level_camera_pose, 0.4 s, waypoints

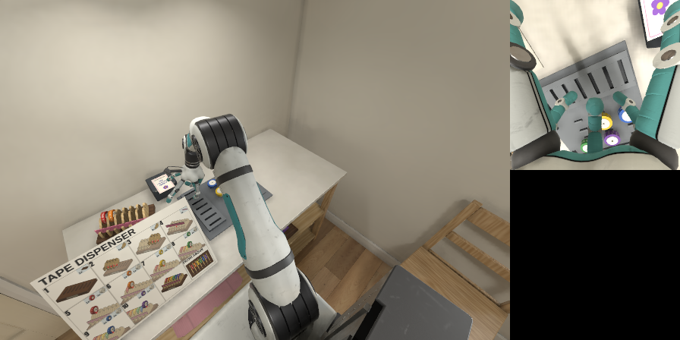R -293 715 636, -21 97 -11, 57 21 80, 104, tips 0 -119 127, 112 -37 129, 24 33 146, 12 -17 93, -38 -13 147. Base. Camera 1599, 0 68 74, 100 0 0
R427679409479597489557521580104t500500500i500500500m500500500r500500500l500500500 B500500500

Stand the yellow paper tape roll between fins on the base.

R453686423493600498557506582104t500501500i500500499l499501501
